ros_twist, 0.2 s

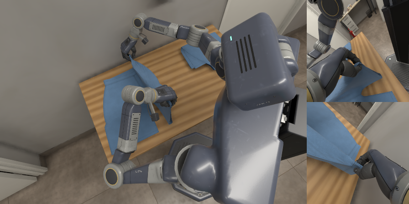R 621 -287 930, -5 -7 -100, 61 79 -8, 1, tips 17 41 123, 22 58 126, 3 58 126, -12 48 122, -27 50 109. L 270 -41 1035, -8 -11 -99, 61 78 -13, 0, tips 17 -42 123, 21 -56 126, 8 -56 126, -13 -49 121, -28 -50 109. Base. Camera 132 303 1794, 25 -38 -89, -90 -42 -7

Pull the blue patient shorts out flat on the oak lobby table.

right_twist: {linear: {x: -0.037, y: -0.053, z: -0.003}, angular: {x: 0.00, y: 0.00, z: 0.00}}
right_gripper: {position: 0.000}
right_thumb: {thumb_x: 0.000, thumb_y: 0.000, thumb_z: 0.000}
right_index: {index_x: 0.000, index_y: 0.000, index_z: 0.000}
right_middle: {middle_x: 0.000, middle_y: 0.000, middle_z: 0.000}
right_ring: {ring_x: 0.000, ring_y: 0.000, ring_z: 0.000}
right_little: {little_x: 0.000, little_y: 0.000, little_z: 0.000}
left_twist: {linear: {x: -0.031, y: -0.047, z: -0.002}, angular: {x: 0.00, y: 0.00, z: 0.00}}
left_gripper: {position: 0.000}
left_thumb: {thumb_x: 0.000, thumb_y: 0.000, thumb_z: 0.000}
left_index: {index_x: 0.000, index_y: 0.000, index_z: 0.000}
left_middle: {middle_x: 0.000, middle_y: 0.000, middle_z: 0.000}
left_ring: {ring_x: 0.000, ring_y: 0.000, ring_z: 0.000}
left_little: {little_x: 0.000, little_y: 0.000, little_z: 0.000}
cmd_vel: {linear: {x: 0.030, y: 0.043}, angular: {z: 0.01}}
